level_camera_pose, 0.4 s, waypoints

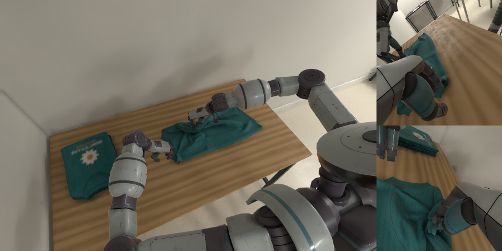R 74 981 719, 0 100 1, -97 0 23, 0, tips 18 55 152, 31 60 154, 4 61 154. L -112 989 497, -1 100 0, -91 -1 -41, 36, tips 21 -29 153, 30 -86 154, 6 -86 155. Base. Camera 1080, 2 81 59, 100 -3 0
R519745430500600501403500523000t500500500i500500500m500500500 L472747374499600500409499459036t500500500i500500500m500500500 B500500500

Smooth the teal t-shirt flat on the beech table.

R524742441500600501400500504000t507531485i497478489m503489493 L472747375499600500409499459037m500499500
